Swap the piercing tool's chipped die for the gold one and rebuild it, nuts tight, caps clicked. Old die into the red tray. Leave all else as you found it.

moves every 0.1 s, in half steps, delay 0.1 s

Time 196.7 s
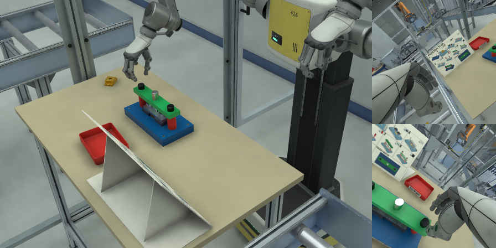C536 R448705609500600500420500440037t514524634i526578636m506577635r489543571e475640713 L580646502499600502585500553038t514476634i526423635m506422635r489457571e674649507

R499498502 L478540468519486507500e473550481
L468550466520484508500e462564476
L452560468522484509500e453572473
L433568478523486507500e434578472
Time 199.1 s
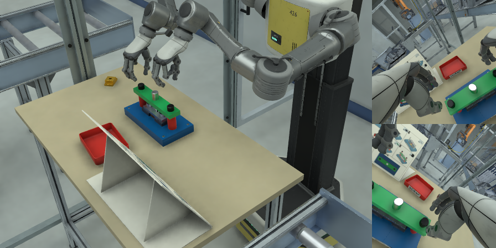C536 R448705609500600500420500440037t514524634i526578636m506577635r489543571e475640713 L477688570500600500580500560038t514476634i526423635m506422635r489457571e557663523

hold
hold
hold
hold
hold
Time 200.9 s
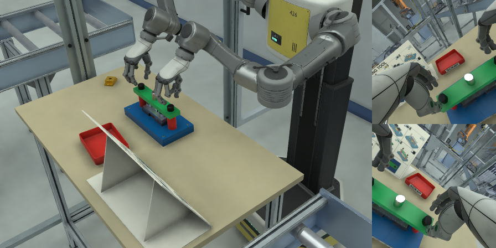C536 R448709609500600500420500440037t514524634i526578636m506577635r489543571e475642713 L477707569500600499580500560038t514476634i526423635m506422635r489457571e560670521

hold
hold
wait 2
R505498498
R506498496
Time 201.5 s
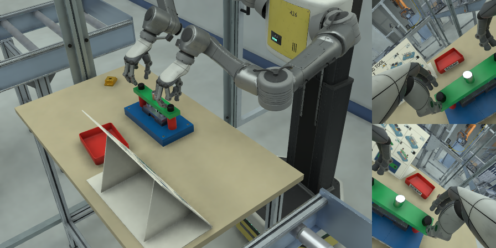C536 R448709609500600500420500440037t514524634i526578636m506577635r489543571e475642713 L477709569500600499580501560038t514476634i526423635m506422635r489457571e560671521

hold
hold
hold
R502512501t500503500i500496500m500497500 L503514499t500497500i500504500m500503500
R500526500t501504500i500494500m500495500 L501528498502500501500t501496500i500505500m500505500
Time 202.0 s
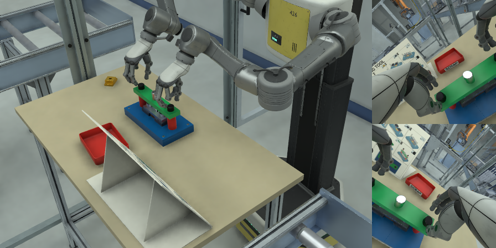C536 R448710608500600500420500440036t514524634i526577636m506577635r489543571e475643712 L477710569500600499580501560037t514475634i526423636m506422635r489457571e560672521

R500530500501500498500t501504500i500494500m500495500 L501530498i500505500
R503522499t501504500i500494500m500495500 L503520499t501497500i500505500m500505500
R504512500i500494500m500495500 L504512500t500497500i500505500m500505500
R504504500t500503500i500494500m500495500 L504506501t501497500i500505500m500505500
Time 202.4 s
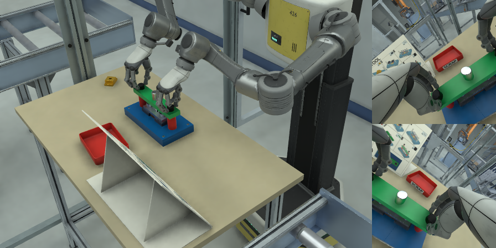C536 R448715608501600500420501440025t515529634i526569636m506571635r489543571e474645712 L477715569500600500580500560027t515472634i526430636m506428635r489457571e561675521

Rt501503500i500494500m500495500 Lt501496500i500506500m500505500
Rt501504501i500499500m500495500 Lt500501500i500506500m500505500
Rt500504499i499496499m500498499 Li500501500m500505500
Rt501514496i498491497m500494497r500500497 Lt500499500i500502499m501500500
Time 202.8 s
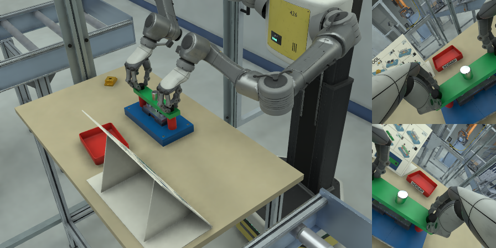C536 R448715608501600500420500440020t515530635i526566636m506566636r489543571e474646712 L477715569500600500580500560021t515471634i526435636m506434636r489457571e561676521

Rt502524491i498486495m500490494 Lt501488498i499507498m500504498r500500499
Rt502519494i498489496m500492496r500500497 L504498500t502479494i498511496m500508495r500500497
R503494499t501517495r500500497 L504494500t502481494i498511496
R503492499t501517495r500500497 L503490499t502481494i498512496m499509496r500500497
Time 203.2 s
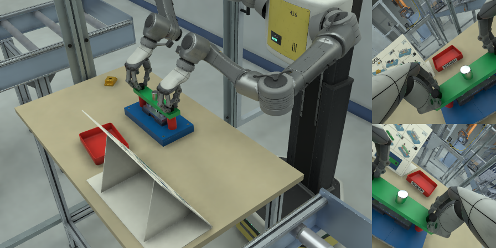C536 R448715608501600500420501440017t516532634i526565636m507566635r489543568e474646712 L477716569500600500580500560017t515469634i526435636m507435635r489457569e561676521

Rt501517494r500500497 Lt502480494m499510496r500500497
R504490501t502520493i498489496m499492496r500501497 Lt502477493i497514496m499511496r500500497
R504486501t502523492i498487495m499490496r500501497 L504486501t502474491i497514495m500511495r500500497
R504480500t502525491i498486495m499489495r500501497 L504480501t503473490i497515494r500499497
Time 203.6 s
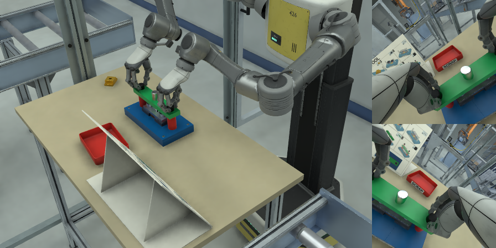C536 R448715608501600500420501440017t516532634i526565636m506566635r489544564e474646712 L477715569500600500580500560017t515469634i526436636m506436635r489457566e561676521

Rt502525491m500489495 Lt503473490r500499497
R504490500t502525491r500501498 L504492500t502476492i497513495m499509496r500499497
R500488500t502525491 L503488499t501481495i496511496m499507497e498488499
R495480502t502525491r500502499 L505480493t501481495r500499498
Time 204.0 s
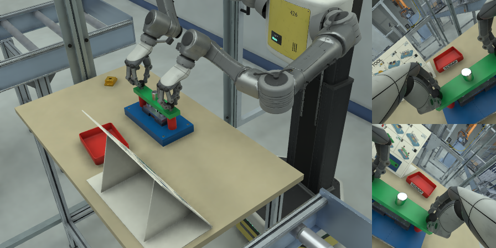C536 R448712608501600500420500440016t516532634i526565636m507566635r489545561e474644712 L477712569500600500580500560017t515469634i527436636m507436635r489455561e560673521

R473486519t501517494i498490496m500493497 L527486474t501481494
R449504538t501517495 L551504453t502480494r500498499
R433534549t501517495e504516527 L565534439t502479494i498512496
R437560546t501520494i497489497m499492497e501528520 L559562442t502477492i498514495m500508496
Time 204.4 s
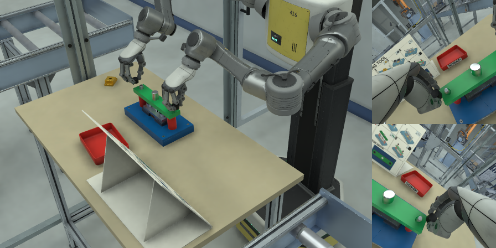C536 R438713615501600500420501440017t515532634i527564635m507566635r489547560e475644717 L485713561499600500580501560017t515469634i525436636m506436635r489453560e569674513

R453584533t502523492i497488496m499491496e495546507 L542588458t502474491i498515494m500510496
R476602518t502526491i497487495m499489495e491560494 L524602477t502473490i497516494m500510495
R493606508499500502500t502525491 L510604491t502476492i497515495m499509496
R501594503t502525491i497486495 L505592498t501481494i497512496m499507497e509550510
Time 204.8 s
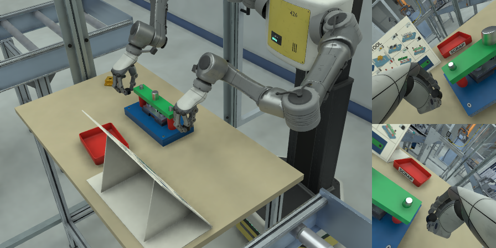C536 R431730620501600500420501440017t516532634i526565635m506565635r489547560e475651718 L490730555500600500580500560016t515468634i526436636m507436635r489453560e577682510

R504560500t502525491 L504558501t501480494i498513495
R504528500t502525491 L504528500t501477492i497514494m500508496
R504512500t502525492 L504514500500500500500t501479493i498513495m500508497
R504512500t501517495i499489496m500493497 L504512500t501481494m500507497
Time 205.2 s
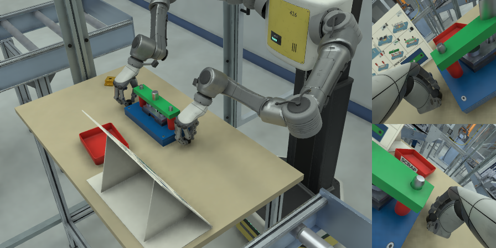C536 R431742620500600500420500440017t516532634i525565636m506565635r489547560e474661717 L491742555500600500580500560017t515468634i526435636m506436635r489453560e579690511

R502508501t501517495 L502508501t501482495i498512496
Rt501517495 Lt501481494
Rt501518495i498490497 Lt501481494
Rt501518495 Lt501481494m500506497
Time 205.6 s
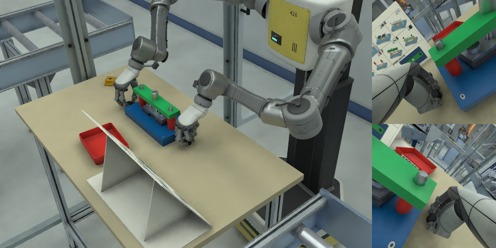C536 R431743620500600500420500440017t515532634i527565636m507566635r489547560e474662717 L491743555500600500580500560017t515469634i527436636m507436635r489453560e579691511

Rt501514496i498493498m500495498 Lt500486496i498509497m500505498
R503498499t500505499i499497499m500498499 Lt500495499i499503499m500502499
R503496499t500499500i500500499m499500500 L503496499t500501500i500499500m499500500
Rm500501500 Lm500499500
Rt500499500i500501500 Li500499500m500499500
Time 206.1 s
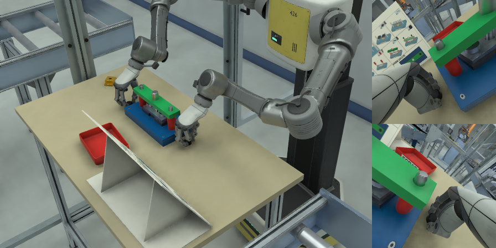C536 R431743620500600500420500440019t515530634i526565636m507566635r489547560e474662717 L491743555500600500580500560019t515470634i527435636m507436635r489453560e579691511

Rm500501500 L502498501t500500499i500499500m500499500
Rt500498500i500503500m500503500 Lt500502500i500497500m500497500
Rt499494500i500508500m500508500r500499503 Lt499506500i500492500m500491500r500501503
R502494501t499491500i500512500m500511500r500497506 L503494499t499508500i499489500m500489500r500503506
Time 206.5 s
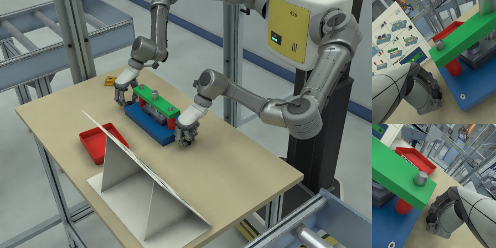C536 R431743620500600500420500440022t515529634i526567635m506568635r489547560e474662717 L491743555500600500580500560022t515471634i527433636m506433635r489453560e579691511

R502480501t498490500i499513500m500512500r500497507 L503480499t498509500i499488500m500488500r500503507
R503460499t498490500i499512500m500511500r500498507 L502458501t498510500i499489499m500489500r500502507
R504438500t499492500i499509500m500509500 L502434501t498510500i500490499m500490500
R506424500t499496500i500505500r500500503 L502414501t499506500r500500503e488448491
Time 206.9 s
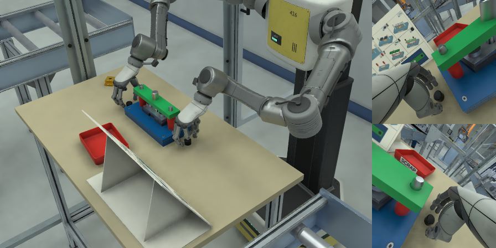C536 R431739620500600500420500440049t513518634i526583635m507583635r489543568e474660717 L491739555500600500580500560047t513482634i526419636m507419635r489457568e579689511

R510414495492500493500t500499500 L498400506t500501500i500497500e481436495
R519414490485500488500 L489394517r500500501
R523430490479500483500e510466519 L469412540
R529452488476500480500e509482521 L450434562
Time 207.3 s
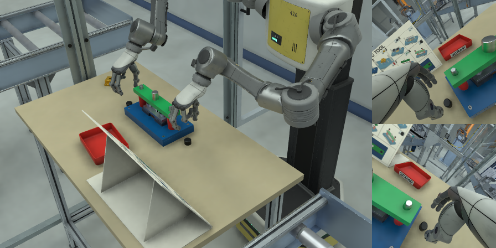C536 R434721618505600493420500440058t513514634i526587635m507588635r489543571e477649722 L489717557500600500580500560058t512487634i526412635m507412635r489457571e572675511

R527468487474500479500e507494516 L436456576
R529478486472500478500e507502520 L432468581
R529480486471500480500 L433476583
R531484486473500481500 L434478581
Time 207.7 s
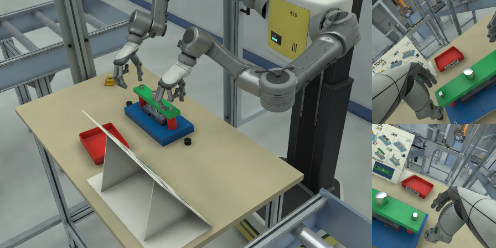C536 R439715615518595476420500440058t513514634i526587635m507588635r489543571e478648726 L477710571501600500580499560058t513486634i526412635m507412635r489457571e559671522

R529494486476500480500 L438488577
R527508487477500482500 L447504565e450494568
R518532492 L469530540
R510546495495500496500 L490550513
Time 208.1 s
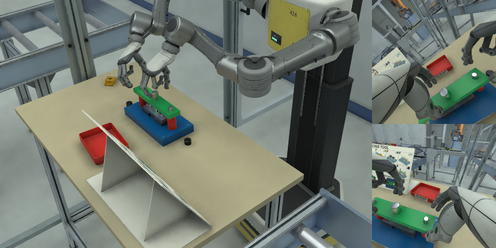C536 R445714611530586460420500440058t513514634i526587635m507588635r489543571e479651730 L464708587501600500580499560058t513486634i526412635m507412635r489457571e546669538

R506534496 L503562497
L504558495
L505536498
L504512501
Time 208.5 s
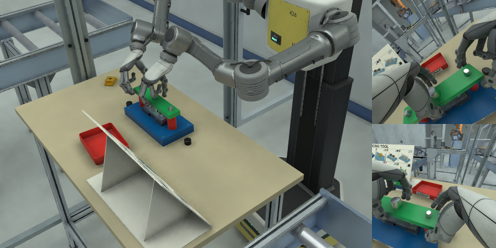C536 R446721611532585458420501440058t513514634i526587635m507588635r489543571e479656729 L462719589501600500580500560058t513486634i526412635m507412635r489457571e546675540

hold
hold
R503500499t500502500i500498500m500499500 L503500499t500498500i500502500m500502500
R503502499t501505500i500495500m500495500 L503502497t501495500i500505500m500505500
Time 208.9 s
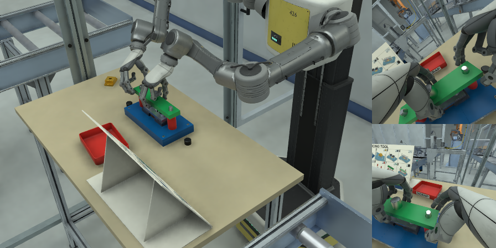C536 R446720611532585458420500440058t513514634i526587635m507588635r489543571e479656730 L462721589500600500580500560058t513486634i526412635m507412635r489457571e546677540

Rt501505500i500495500 Li500505500
Rt501505500i500495500m500495500 Lt501495500i500505500m500505500
Rt501504500i500495500m500495500 Lt501496500i500505500m500505500
Rt501504500i500495500m500495500 Lt500501500i500505500m500505500
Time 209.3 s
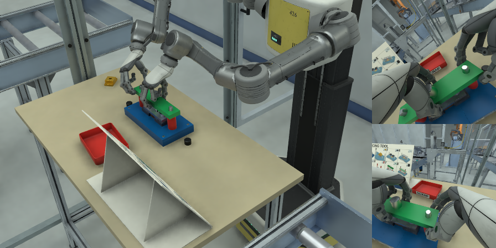C536 R446721611532585458420500440047t513519634i526582635m507583635r489543571e479656730 L462721589500600500580500560048t513482634i526418635m506418635r489457571e546677539

Rt500501500i500499500m501500500 Lt500500499i500499500m500501500
Rt501513498i499495499m500496499r500500499 Lt501487498i499504499m500505498r500500499
Rt502525494i499489498m500490497r500500497 Lt502474495i499510498m500509497r500500497
Rt503532491i498484496m499486495 Lt503467492i499515497m500514495
R503494499t502530491m499486495r500500497 L503492499t503469492r500500497
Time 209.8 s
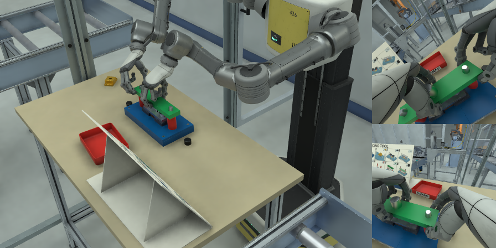C536 R446721611532585458420500440043t514521634i526580636m507581635r489543570e479656730 L462721589500600500580500560044t514480634i525420635m507420635r489457570e546677539

R503490499t503531491i498482496m499484495r500500497 L502484501t503469492i498516497m499516495r500500497
R503478499t503531491r500500497 L502474501t503469491r500500497
R504470500t503532491r500500497 L504464500t503468491r500500497
R504462500t503532491r500501497 L504456500t503468491r500499497
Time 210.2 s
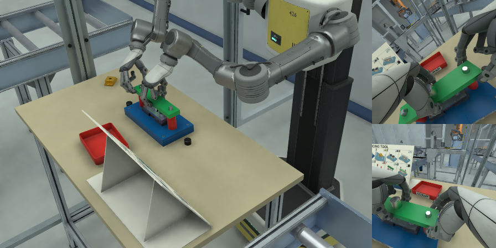C536 R445719611532585458420500440042t514521634i525579635m507579635r489544566e479655730 L462720589501600500580500560042t514479634i525421635m506421635r489457566e546676540

R504456500t503532491r500501497 L504452500t503468491r500499497e492470503
R504448500t503532491 L503442499t503468491e492464503
R504442500t503532491r500501498e503464497 L504436500t502469491r500499498e495464502
R504442500t503532491e503464497 L504438500t502468491e495468502
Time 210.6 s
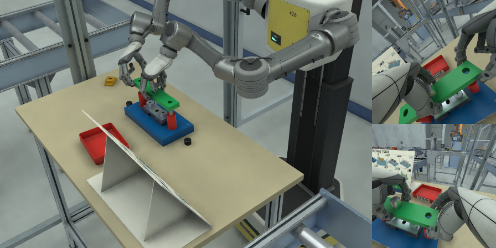C536 R445709611532585458420500440042t514521634i525579635m507580635r489545562e480648731 L462709589500600500580500560042t514479634i525421635m506421635r489456562e545669539

R504448500t503532491r500501499e503472497 L504446500t502468491r500499499e496472505
R504466500t502532491r500501499e500486496 L504464500t502469491r500498499e495482502
Rt502532491e498496495 Lt502469491e497492503
Rt502532491m500485496 Lt502469491
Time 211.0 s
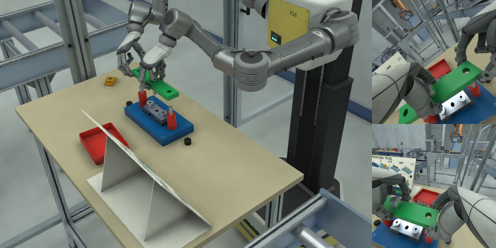C536 R446701611532585458420500440042t514521634i525579635m507580635r489546561e481644731 L462701589500600500580500560042t514479634i525421635m506421635r489454561e544665539

Rt502532491 Lt502469491
Rt501525494i499488498m500489497 Lt503463488i499519495m500518493
Rt500508499i500496500m499496499 Lt504457485i498522494m500521492
Rt500499500i499500500m499500500 Lt504456484m499522492
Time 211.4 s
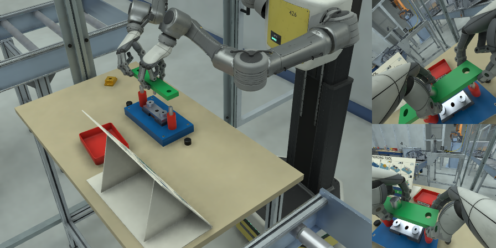C536 R445701611532585458420501440042t514521634i526580636m507580635r489546560e481644731 L462701589500600500580500560042t514479634i526421635m507421635r489453560e544665539

Ri500501500m500501500 Lt504456484i497523494
R502498501 Lt504456483
R498498506t500500499i500501500m500501500 L503494499t504456483
R495498513t500498500i500503500m500503500 L506494496t504456483
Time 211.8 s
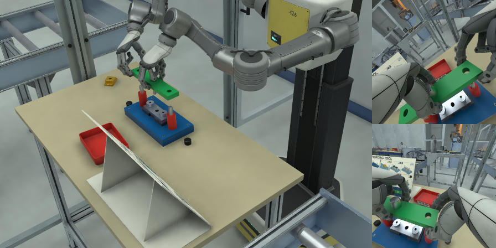C536 R445701611532585458420501440047t513519634i526582636m507582635r489546560e481644731 L462701589500600500580500560042t514479634i525421636m506421635r489453560e544665539

R489498522t499495500i500505500m500505500r500499503 L519492479499498502500t504456483i498523493
R486498525t499497500r500498506 L536492458499496502500t504457483
R496506509504494506500t500499500i500501500m500501500r500497507 L553490435500492500500t504457483
R513516488510490513500t500501500m500499500r500499506 L564488420500490500500t503457483e551502436
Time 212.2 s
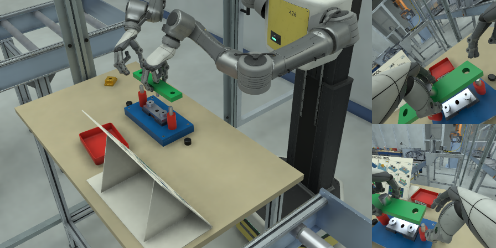C536 R442701616532585458420500440055t513515634i526586636m507586635r489544565e482643733 L466701583499600499579501561042t514479634i525421635m506421635r489453560e547666535

R525526469517486517500r500500505 L569488411500490500500t503457483e562502430
R530530462518484520500 L571490412501490498500t503457483e568500430
R532534461519482523500r500500502 L570490414501490498500t503457484e569480435
R534536464519480523500 L568490415501490498500t503457484e575462435
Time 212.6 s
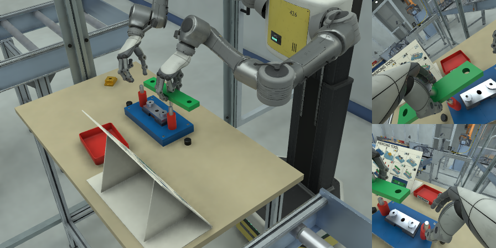C536 R446708610525593471427498432053t513516634i526585636m507585635r489544571e479645728 L480700565499600500574501567042t514479634i525421635m506421635r489453560e560667521

R534534464519480523500e479510444 L568486413501490498500t503457484e580470439
R532534463519482523500e480506441 L571488412499492497500t503456484e582488449
R532534461519482523500 L571488412498492499500t503456484e584488449
R534538464519482523500 L570492414500490500500t503457484
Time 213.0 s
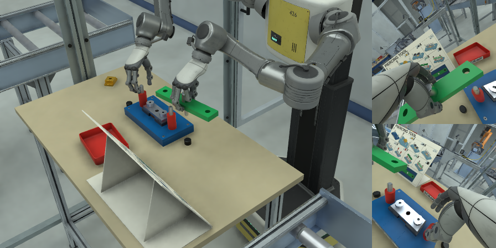C536 R451716603512598488437498422053t513516634i526585636m507585635r489544571e475647718 L493699547500600499570501571042t514479634i525421635m506421635r489453560e576662508

R530528469516484519500 L568488413500490500500t503457484
R522524476513488516500 L566488419501490498500t503457484
R513512488507492509500 L557490430501492498500t503457484
L544490448500494500500t503457484
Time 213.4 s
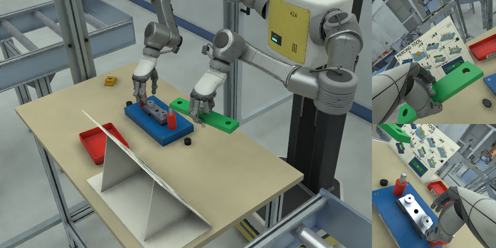C536 R456722597500600500446500416053t513516634i526585636m507585635r489544571e473649707 L507698529500600500565500576042t514479634i525421635m506421635r489453560e596661499

L525492473498496499500t502457484
Lt502457484
R500500504 Lt502457484
Lt502457484
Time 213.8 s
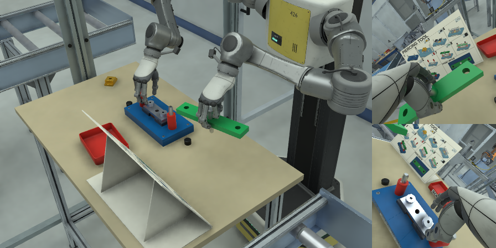C536 R456722597500600500447500415053t513516634i526585636m507585635r489544571e472649706 L511698523500600500563500578042t514479634i525421635m506421635r489453560e604660496

Lt502457484
Lt502457484
L503492503t502457484
R503496503 L500492504t502457484
Lt502457484
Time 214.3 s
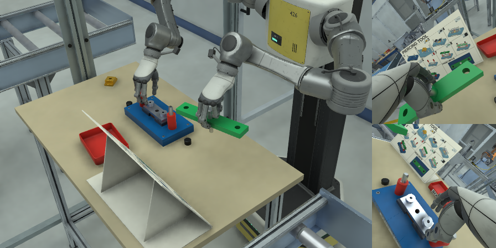C536 R456722597500600500447500415053t513516634i526585636m507585635r489544571e472650706 L511698523500600500563500578042t514479634i525421635m506421635r489453560e603660496

Lt502457484
L503494503t502457484
Lt502457484
R501502503t501503500i500496500m500496500 Lt502457484
R501510503t501505500i500495500m500495500 Lt501457484
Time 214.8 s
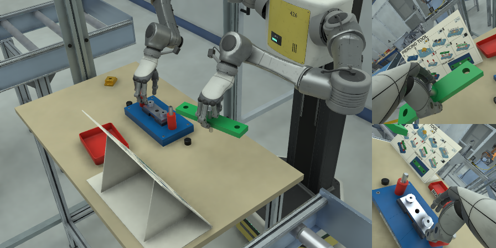C536 R456722597500600500447500415053t513516634i526585636m507585635r489544571e472650706 L511698524500600500563500578042t514479634i525421635m506421635r489453560e603660496

R503518503i500494500m500495500 Lt501457484
R503518503t501504500i500494500m500495500 Lt501457484
R501516503t501504500 Lt501457484
R501514503 Lt501457484m500522491
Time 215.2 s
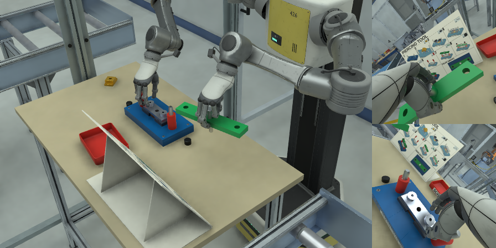C536 R456726597500600500447500415040t514522634i526578636m507578635r489544571e472652706 L511698524500600500563500578042t514479634i525421635m506421635r489453560e603660496

R501512503t500508499i500495499m500495499r500500499 Lt501457484
R502510501t500499500i500500499m500499500r500500501 Lt501457484
R521506502t500499500i500501500m500501500 Lt501457484
R555502502r500500501 Lt501457484
